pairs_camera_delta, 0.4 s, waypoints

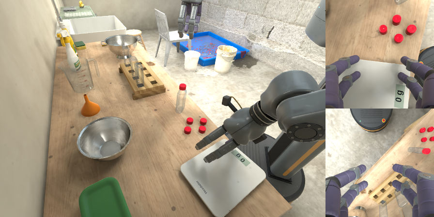R 115 -341 714, -2 75 67, -35 62 -70, 63, tips 22 -42 176, 22 41 176, -22 41 176, -22 -41 176. L 172 118 529, -36 55 75, 77 -28 57, 99, tips 22 59 176, 22 -59 176, -22 -59 176, -22 57 175. Camera 490, 2 -75 -67

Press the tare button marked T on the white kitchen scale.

R: position x=+0 y=+43 z=-3 rotation rx=-7.6 ry=-13.0 rz=-5.2 grip=-1 thumb thumb_x=+0 thumb_y=+0 thumb_z=+0 index index_x=+0 index_y=+0 index_z=+0 middle middle_x=+0 middle_y=+0 middle_z=+0 ring ring_x=+0 ring_y=+0 ring_z=+0 | L: position x=-1 y=-37 z=-32 rotation rx=-1.2 ry=+0.1 rz=+1.3 grip=-34 thumb thumb_x=+0 thumb_y=-20 thumb_z=+0 index index_x=+0 index_y=+18 index_z=-1 middle middle_x=+0 middle_y=+18 middle_z=-1 ring ring_x=+0 ring_y=-13 ring_z=+1
